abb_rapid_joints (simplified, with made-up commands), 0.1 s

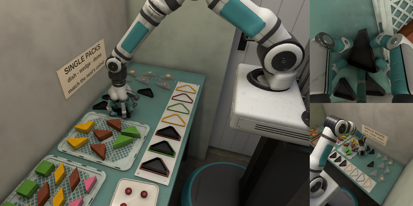R joints -8 49 94 0 38 -10, 626 77 19, 0 0 -100, 95 31 0, 57, tips 0 -36 146, 35 -11 146, 22 30 146, -22 30 146, -35 -11 146. Torso joints 717. Base. Camera 234 736 662, 26 -74 -62, -94 -33 0
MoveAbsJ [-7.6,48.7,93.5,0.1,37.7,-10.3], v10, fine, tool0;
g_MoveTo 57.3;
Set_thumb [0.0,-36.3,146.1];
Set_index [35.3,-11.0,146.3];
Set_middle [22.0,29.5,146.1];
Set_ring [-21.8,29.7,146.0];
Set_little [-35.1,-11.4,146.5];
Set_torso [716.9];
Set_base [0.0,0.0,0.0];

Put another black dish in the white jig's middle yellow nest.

MoveAbsJ [-7.7,47.2,94.0,0.1,38.7,-10.2], v60, fine, tool0;
g_MoveTo 42.0;
Set_thumb [0.0,-31.0,144.3];
Set_index [25.6,-8.2,143.6];
Set_middle [16.2,22.9,143.5];
Set_ring [-16.0,23.1,143.6];
Set_little [-25.4,-8.4,142.9];
Set_base [-0.1,-0.1,0.0];
